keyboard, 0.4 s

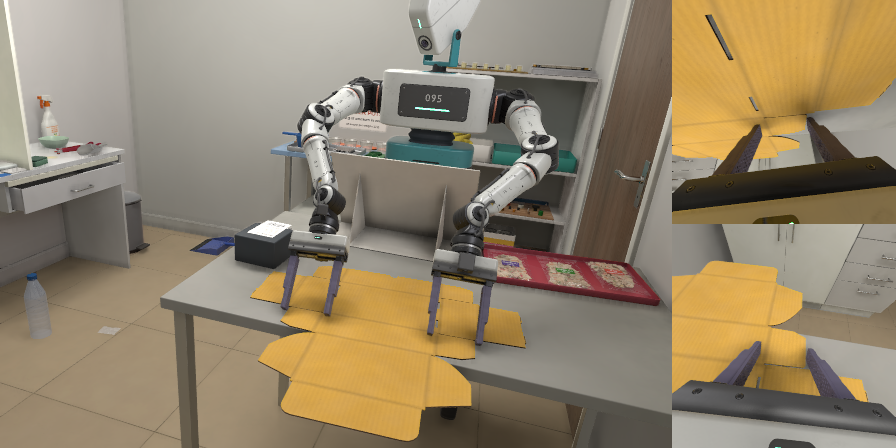R -32 511 908, -14 72 -68, -97 4 25, 84. L 270 512 832, -18 74 -64, 97 4 -23, 84. Base. Camera 531, 2 33 94, 100 -6 0

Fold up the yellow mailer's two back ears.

R> d7 r14 s2 i2 j7 x1 L> a7 r15 w1 k2 l7 x1
